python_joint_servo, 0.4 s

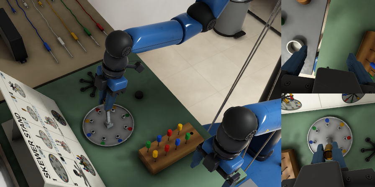R joints 0 27 78 0 -91 0, 650 -213 128, 25 1 -97, 1 -100 0, 21. L joints -7 17 95 -1 -102 7, 563 160 131, 17 0 -99, 0 -100 0, 94. Torso joints 801. Base. Camera 970 361 954, -40 -50 -77, -80 59 3
right.servo_j([-0.003, 0.474, 1.357, 0.005, -1.582, -0.003])
right.gripper.move(0.021)
left.servo_j([-0.125, 0.291, 1.658, -0.024, -1.779, 0.118])
left.gripper.move(0.094)
torso.move(0.801)
base.move(0.000, 0.000, 0.000)

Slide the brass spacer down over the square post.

right.servo_j([-0.001, 0.465, 1.307, 0.008, -1.521, -0.007])
right.gripper.move(0.000)
left.servo_j([-0.124, 0.291, 1.658, -0.023, -1.779, 0.118])
